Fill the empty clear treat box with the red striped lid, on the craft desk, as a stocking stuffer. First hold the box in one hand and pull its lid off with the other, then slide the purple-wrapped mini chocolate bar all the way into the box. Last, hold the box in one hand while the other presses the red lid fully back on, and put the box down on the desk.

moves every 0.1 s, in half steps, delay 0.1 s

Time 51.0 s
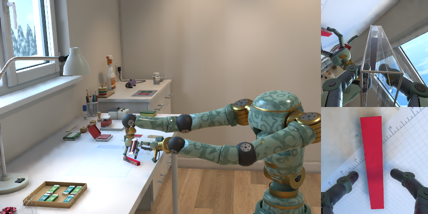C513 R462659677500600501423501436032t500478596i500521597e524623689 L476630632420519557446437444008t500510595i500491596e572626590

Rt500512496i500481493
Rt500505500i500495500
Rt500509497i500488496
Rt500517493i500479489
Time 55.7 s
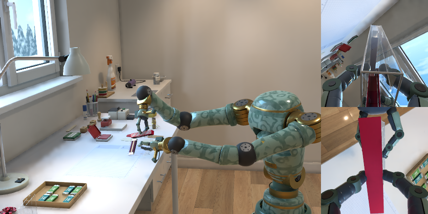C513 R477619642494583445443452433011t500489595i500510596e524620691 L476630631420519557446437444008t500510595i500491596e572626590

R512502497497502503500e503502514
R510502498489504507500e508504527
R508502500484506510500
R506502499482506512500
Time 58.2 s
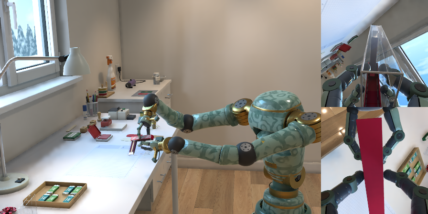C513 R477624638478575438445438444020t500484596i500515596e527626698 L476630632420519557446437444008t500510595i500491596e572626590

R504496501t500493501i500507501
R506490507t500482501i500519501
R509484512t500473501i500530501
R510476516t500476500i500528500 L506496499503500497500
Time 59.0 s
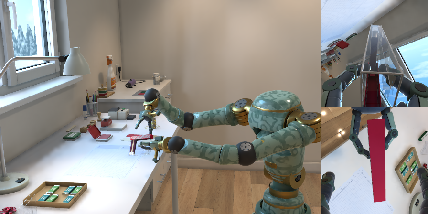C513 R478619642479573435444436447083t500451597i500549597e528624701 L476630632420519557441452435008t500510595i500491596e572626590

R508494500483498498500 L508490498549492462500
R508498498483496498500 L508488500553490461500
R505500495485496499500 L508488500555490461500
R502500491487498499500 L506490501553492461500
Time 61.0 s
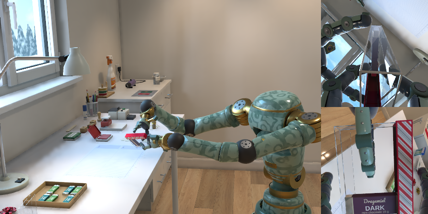C513 R476623635486554417446426460083t500450597i500549597e529632699 L477625632424517562460564434008t500510595i500491596e571624589

R496506493t500504500i500494500
Rt500510500i500491501
Rt500508502i500488503
Rt500501500i500501500
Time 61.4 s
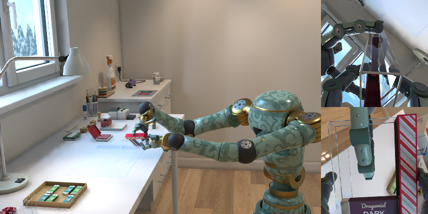C513 R475624634486554417446426460077t500456597i500544597e529632697 L477625632424517562460564434008t500510595i500491595e571624589

Rt500507502i500486502
Rt500519502i500469500
Rt500529500i500455494
Rt500529500
Rt500529499i500456493 Lt500484491i500524485
Lt500494498i500509497
Lt500501500i500499500
Lt500503500i500497500
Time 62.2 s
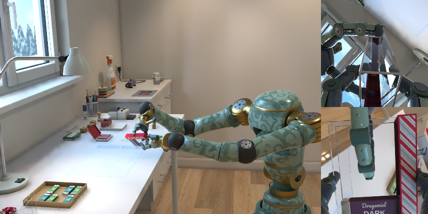C513 R475624634486554417446426460073t500458597i500542598e529632697 L477625632424517562460564434009t500510595i500490596e571624589

Lt500505500i500496500
Lt500508500i500492500
Lt500506501
hold
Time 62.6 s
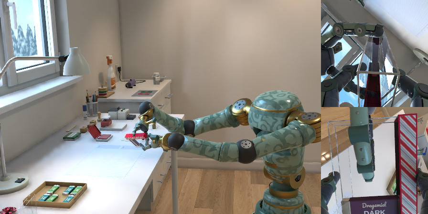C513 R475624634486554417446426460073t500458597i500542598e529632697 L477625632424517562460564434019t500516596i500486596e571624589

R500498502 L510496498t500504501i500495501
R492500510 L523492482
R484504520500502500500 L538486469t500503500
R481512535503510493500 L545486465
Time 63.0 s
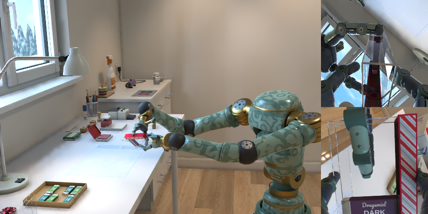C513 R473625635486554417446426461073t500458597i500542598e529631697 L479624630424517562460564434032t500521597i500479597e574624582

R483520551508522482500 L542488468e525508447
R487528567512538473500 L530492479
R493532576516548463500 L518494490
R496534581518552461500 L511496495
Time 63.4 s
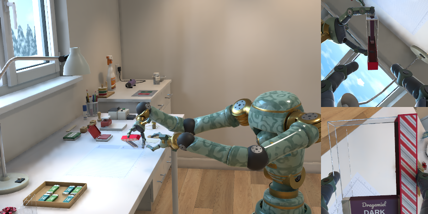C513 R470629645480560423431435467073t500458597i500542598e530631702 L486623624423517562460564434033t500522596i500478597e577625574

R494536581518554461500 L511496493
R494536579518554461500 L511496495
R494536579518552461500 L511496495
R494536581518552461500 L509496494
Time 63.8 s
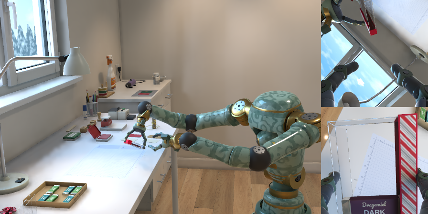C513 R467638665474578444406466496073t500458597i500542598e534627711 L488622623424517562460564434033t500523596i500478597e579624572

R494536581517554459500 L511494493
R496538579518552461500 L511494495
R496542573516548463500 L509496496
R498548552513534474500 L507498496
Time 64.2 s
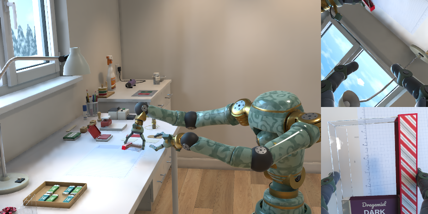C513 R465646680480590462404489526073t500458597i500542598e533625711 L489622622424517562460564434033t500523596i500478597e580624570

R500550527507520486500
R503532512 L506496499
hold
R504498499500500500500
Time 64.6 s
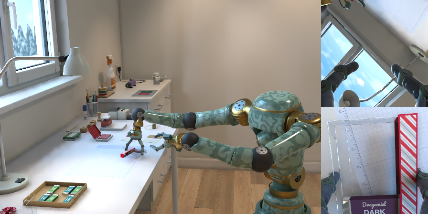C513 R464656688486595471410500543073t500458597i500542598e532626709 L489622621424517562460564434033t500523596i500478597e580624570

L504498501
hold
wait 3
L502498501
hold
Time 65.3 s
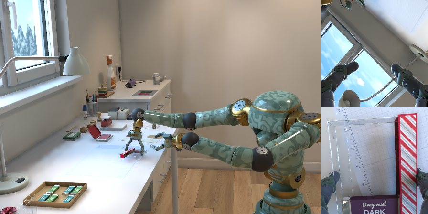C513 R464656688486595471410500543073t500458597i500542598e532626709 L489622622424517562460564434033t500523596i500478597e580624570

hold
hold
R504506499502500501500
R504514499504500501500
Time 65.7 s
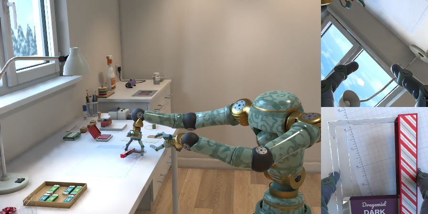C513 R464656688486595471410500543073t500458597i500542598e532626709 L489622622424517562460564434033t500523596i500478597e580624570

R504516499
R504514499502500501500
R506510499502500501500
R506508501t500521501i500466498
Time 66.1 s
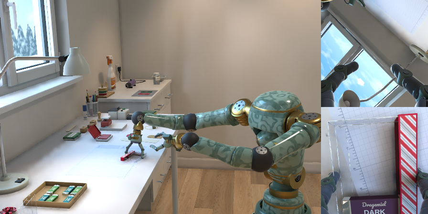C513 R464660688485595473409498542073t500458597i500542598e533627709 L489622622424517562460564434033t500523596i500478597e580624570

Rt500507501i500488502
Rt500499500i500501500
Rt500497500i500503500
Rt500495500i500503500
Rt500497500
Rt500497500i500501500
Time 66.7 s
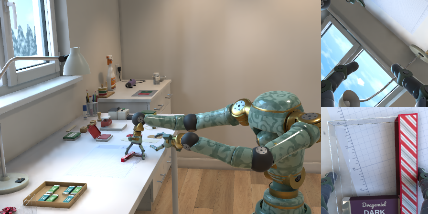C513 R464661688485595473410498543082t500453597i500546597e533628710 L489622622424517562460564434033t500523596i500478597e580624570

Rt500498500i500502500
R504496499
R504490499
R504482499i500501500
R504472499
R504466499
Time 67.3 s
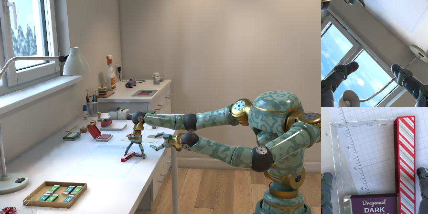C513 R464659688485595473410498543083t500450597i500549597e533627710 L489622622424517562460564434033t500523596i500478597e580624570

R504454499
R504444499
R504432499
R504430501
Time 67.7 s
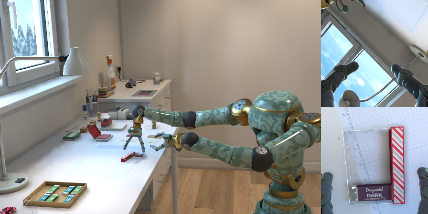C513 R464650688485595473409498542083t500450597i500549597e532624709 L489622622424517562460564434033t500523596i500478597e580624570

R504454501
R504482499
hold
hold
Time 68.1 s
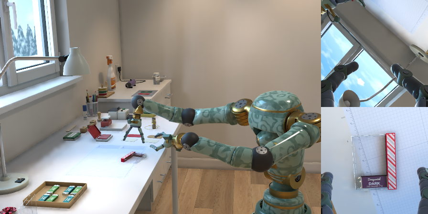C513 R464640688485595473410498543083t500450597i500549597e530620708 L489622622424517562460564434033t500523596i500478597e580624570

hold
hold
hold
hold
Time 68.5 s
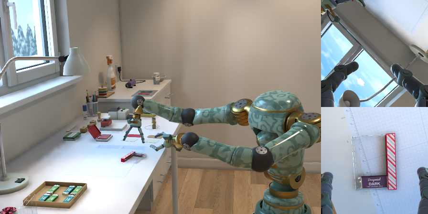C513 R464640688485595473410498543083t500450597i500549597e530620708 L489622622424517562460564434033t500523596i500478597e580624570

hold
hold
hold
hold
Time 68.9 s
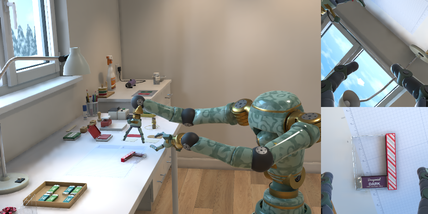C513 R464641688485595473410498543083t500450597i500549597e530621708 L489622622424517562460564434033t500523596i500478597e580624570

done
